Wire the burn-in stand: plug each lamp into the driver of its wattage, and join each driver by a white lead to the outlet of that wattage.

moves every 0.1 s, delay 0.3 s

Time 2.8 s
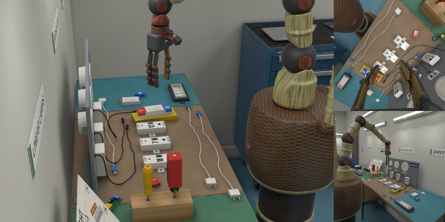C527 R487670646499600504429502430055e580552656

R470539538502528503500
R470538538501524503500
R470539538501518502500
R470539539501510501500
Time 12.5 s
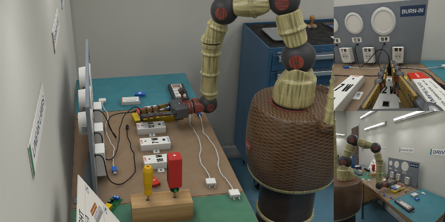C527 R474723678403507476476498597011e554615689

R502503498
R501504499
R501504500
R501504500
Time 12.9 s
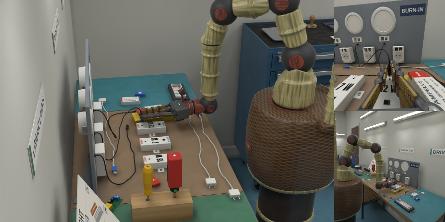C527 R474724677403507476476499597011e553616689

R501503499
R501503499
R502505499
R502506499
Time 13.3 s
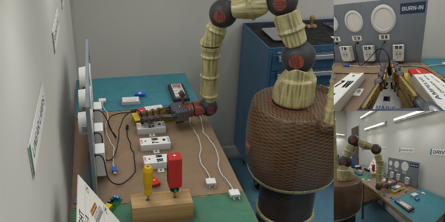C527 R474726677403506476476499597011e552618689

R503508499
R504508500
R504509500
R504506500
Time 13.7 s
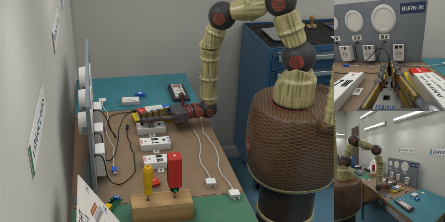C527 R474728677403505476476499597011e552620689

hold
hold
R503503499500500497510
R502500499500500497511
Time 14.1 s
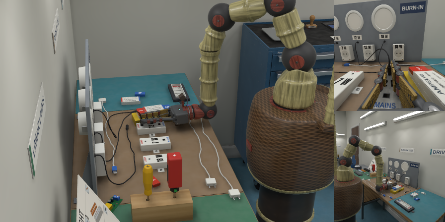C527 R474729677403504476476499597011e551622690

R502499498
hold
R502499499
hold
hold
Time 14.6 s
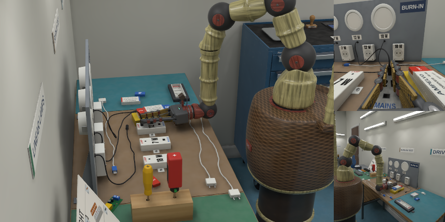C527 R474729677403506476476499597013e552621689

R503497500501500500505
R513491502
R523481505500500500508
R524462506502499498500
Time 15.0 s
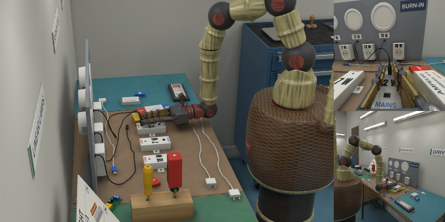C527 R474729677403507476476499597023e552620689

R518446505506495496500
R507441502515488490500
R498449500523481484500
R485458501527477481500
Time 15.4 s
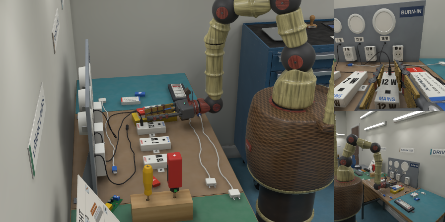C527 R482718679404509475475497597033e561604691

R476467502528477480500
R469477503528478481500
R467485503526480482500
R470496502524482483500
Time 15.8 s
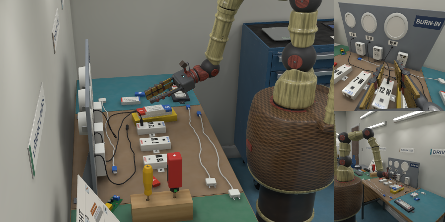C527 R479699679418540459448478582033e576574686

R474504501523483485500
R477511499522483486500
R481516498521483485500
R485521498522483485500
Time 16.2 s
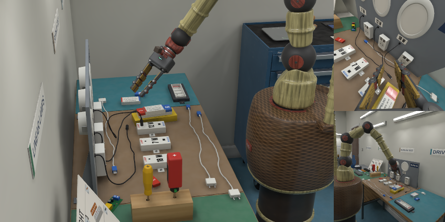C527 R466695680445573460421470554033e568566682

R488525498523483485500
R490528497524481484500
R492533497525481483500
R494545498522484485500
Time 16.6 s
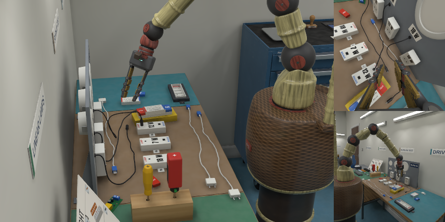C527 R457703680471593476406477524033e553571677

R496553498516488489500
R500548499508494494500
R503533500503498499500
R504515501
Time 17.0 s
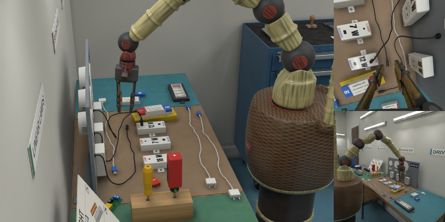C527 R452720679496600502400496495033e536586669

hold
hold
R502499499
R502500499500500500486
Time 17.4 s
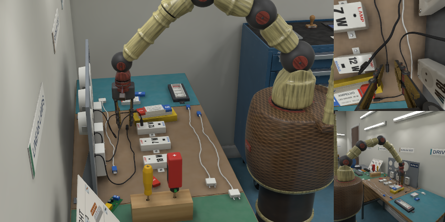C527 R452732679499600507400499492033e532592669

R504502501500501499500
R506505502500502499500
R505508502
R503510501
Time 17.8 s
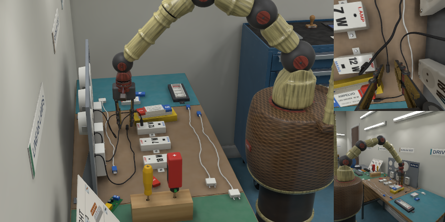C527 R453732679499600507400499492033e532592669

R501508500
R500506499
hold
hold
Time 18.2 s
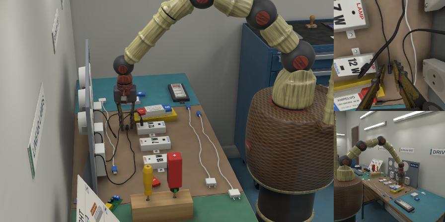C527 R454737680500600507400501493019e531595669

R502501500500500500481
hold
hold
hold
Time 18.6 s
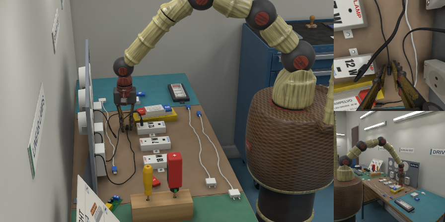C527 R454737680500600507400500493019e530595669

R503500499
hold
hold
hold
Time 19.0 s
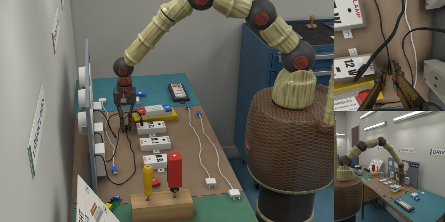C527 R453737680499600507400500493012e530595669

hold
hold
R503486500
R503469500
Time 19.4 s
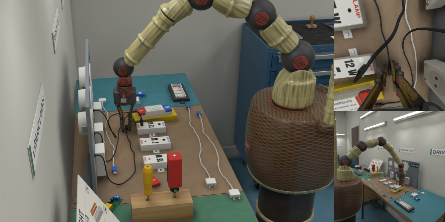C527 R453737680499600507400500494011e530595669

R501449499499501501500
R503440498496503502500
R505441496486508507500
R507447494476514512500
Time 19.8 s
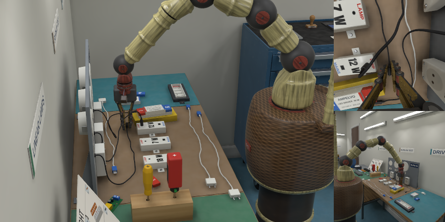C527 R454730680499600507400500493011e535588669

R510457491471517514500
R511463487471517515500
R512472480472516515500
R512478475473516515500
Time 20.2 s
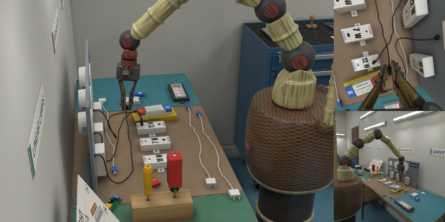C527 R456707678486598485401487509011e550572675

R513485472474516514500
R512492470474515514500
R512499468474515514500
R517506468473516514500
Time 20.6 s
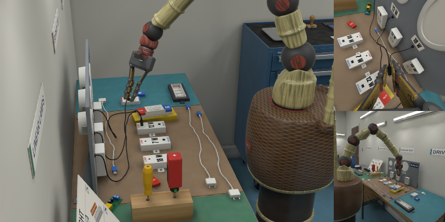C527 R461697669460581457411476539011e562567679

R522511470472517515500
R527518473471518516500
R529525478470519517500
R526538484475517515500
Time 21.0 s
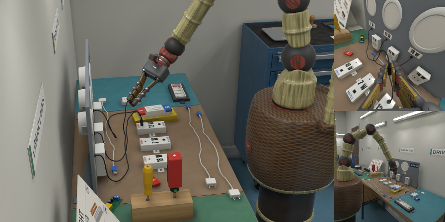C527 R466697656435551444427480565011e565575679

R520550490481513512500
R513549494489507507500
R507540498495503503500
R503522500
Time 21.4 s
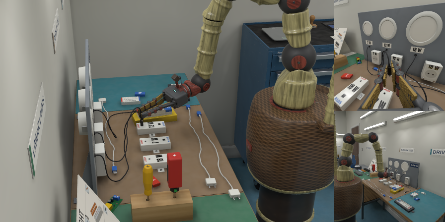C527 R476710647415514450448494585011e551601677

R503508500
hold
hold
hold
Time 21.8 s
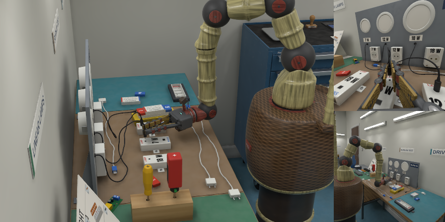C527 R478724646412506452452498588011e545615678

R501500500
R501502500
R502503500500500499500
R501504500
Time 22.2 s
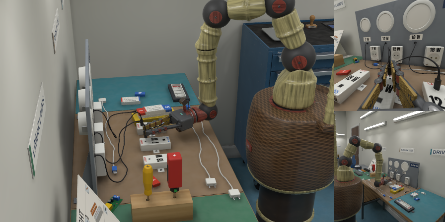C527 R479724646412507452452498588011e545615677

R501504500
R501504500
R501505500
R502507500
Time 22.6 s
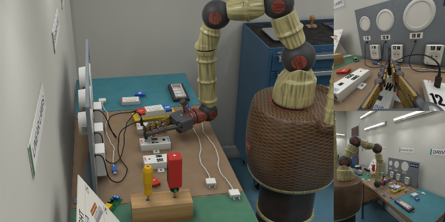C527 R479726646412508452452499588011e545616678

R502508500
R504508500
R504510500
R504512500
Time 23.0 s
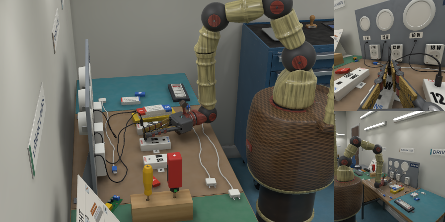C527 R478727646412506452452498588011e544619678

R504510500
hold
hold
R503504499501500497510
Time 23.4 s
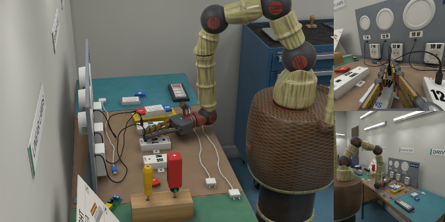C527 R478729646412505452452498588011e543621678

R502501499501500497511
R502500499
hold
hold
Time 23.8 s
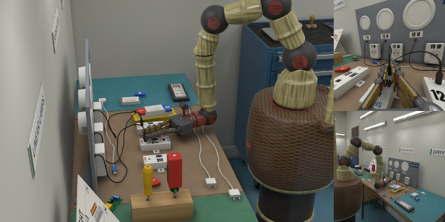C527 R478729646412506452452498588011e543620678

R504496501500500500505
R512491506
R520483510500500500508
R521465511
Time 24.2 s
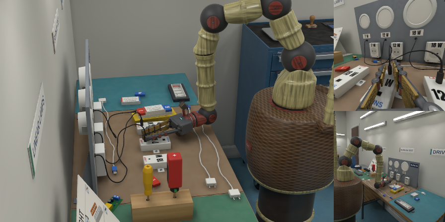C527 R479729645412508452452499588023e544619678

R516449510500501498500
R507442510502502493500
R500444514504502486500
R492455527506503479500
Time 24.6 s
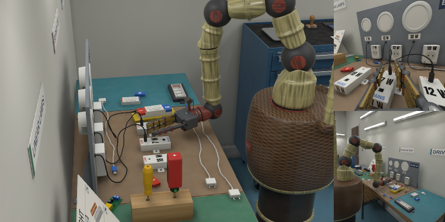C527 R486719649412508453453499588033e552606681

R486467543508505474500
R482478554509506471500
R480485557509506471500
R481491552509506474500
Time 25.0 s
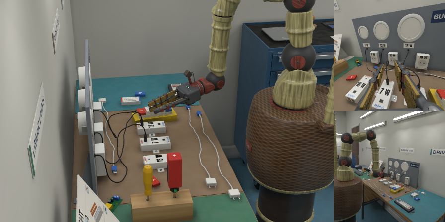C527 R485699658415531458457504590033e572573679

R483494545508505477500
R486496540507505480500
R487498537507505482500
R488501532506504484500
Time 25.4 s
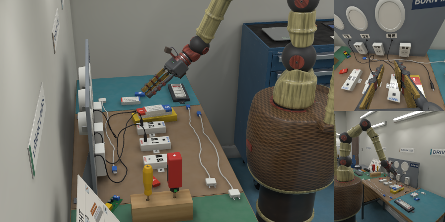C527 R477695680431566469466508594033e577560680

R488502529506503484500
R489504529506503484500
R489510529506504483500
R489518529506505482500
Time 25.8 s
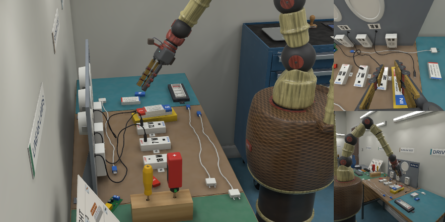C527 R472695695449583479474509596033e570558684

R488523529507505481500
R487532530508505478500
R487543530509505474500
R490554526508505477500
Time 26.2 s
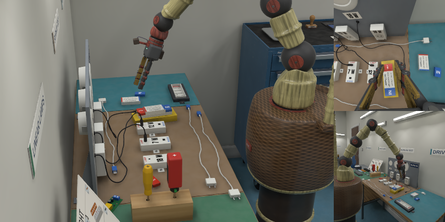C527 R467700707471595488481507598033e558565687

R492557520507504484500
R497548512504502492500
R501534504
R503518499501500500500
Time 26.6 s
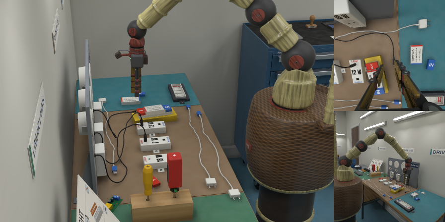C527 R462719719502600498489502599033e537587693

R502506498
hold
hold
R500503499500497500486
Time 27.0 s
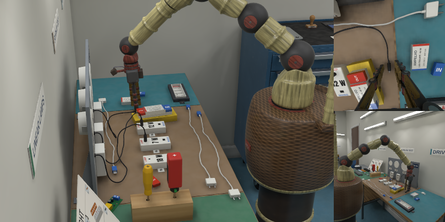C527 R462732721507600500490500600033e532594694

R500505498500495501500
R500508498500496501500
R501508499
R501508499
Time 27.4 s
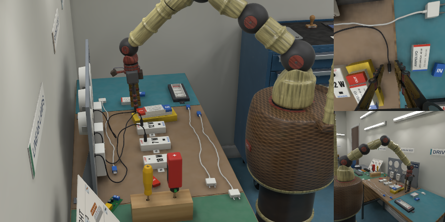C527 R461734721507600501488500599033e532595694

R501506500
R501503499
hold
hold
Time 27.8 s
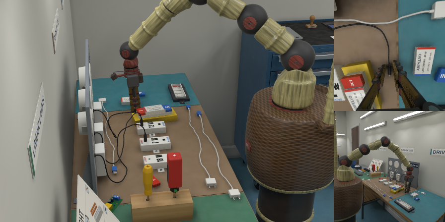C527 R461737721507600501485500599019e531597694

R502502499499500499481
hold
hold
R502502499500500500500
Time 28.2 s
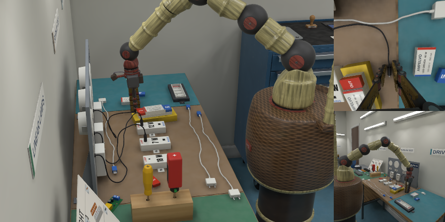C527 R461737721506600501485500599019e531597694

hold
hold
hold
hold
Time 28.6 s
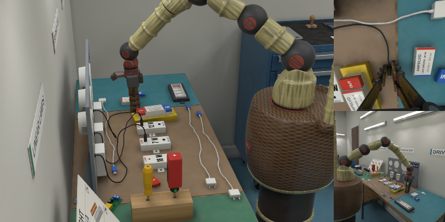C527 R461737722506600501486500599012e531597694

hold
hold
hold
hold
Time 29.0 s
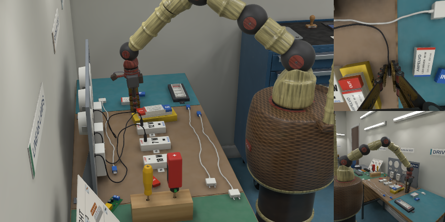C527 R461738722506600501485500599011e531597694

R502487497
R502471496
R498452491499499502500
R498442485497498505500
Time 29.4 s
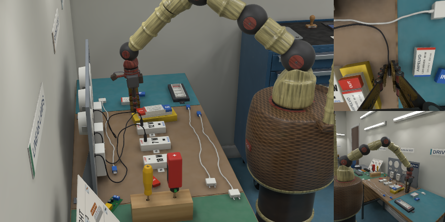C527 R461737721506600501485500599011e531597694

R495439478495497511500
R494441472493496516500
R495447464491494520500
R496453457489493522500
